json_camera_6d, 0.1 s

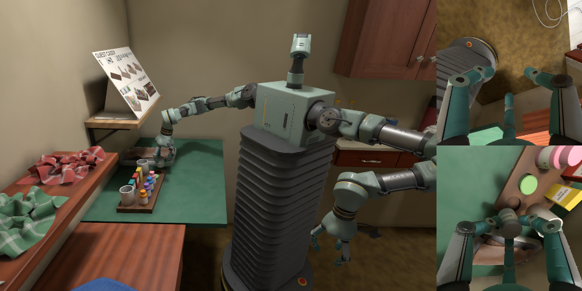R -301 70 1263, -28 87 41, -96 -24 -14, 34, tips 0 -24 146, 23 13 146, -21 12 146. L 352 331 751, -4 90 43, 8 43 -90, 60, tips 0 38 146, 33 -19 146, -33 -19 146. Base. Camera 1511, 4 -90 -43
{"right": {"position": [-0.301, 0.070, 1.263], "rotation": [0.023, 0.428, -0.904, -0.960, -0.242, -0.139], "gripper": 0.034, "thumb": [0.000, -0.024, 0.146], "index": [0.023, 0.013, 0.146], "middle": [-0.021, 0.012, 0.146]}, "left": {"position": [0.352, 0.331, 0.751], "rotation": [0.996, -0.003, 0.088, 0.081, 0.429, -0.900], "gripper": 0.060, "thumb": [0.000, 0.038, 0.146], "index": [0.033, -0.019, 0.146], "middle": [-0.033, -0.019, 0.146]}, "base": [0.000, 0.000, 0.000]}

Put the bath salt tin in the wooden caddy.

{"right": {"position": [-0.316, 0.094, 1.254], "rotation": [0.029, 0.429, -0.903, -0.960, -0.239, -0.144], "gripper": 0.020, "thumb": [0.000, -0.016, 0.143], "index": [0.012, 0.007, 0.142], "middle": [-0.010, 0.006, 0.142]}, "left": {"position": [0.352, 0.331, 0.751], "rotation": [0.996, -0.002, 0.089, 0.081, 0.429, -0.900], "gripper": 0.060, "thumb": [0.000, 0.038, 0.146], "index": [0.033, -0.019, 0.146], "middle": [-0.033, -0.019, 0.146]}, "base": [0.000, 0.000, 0.000]}
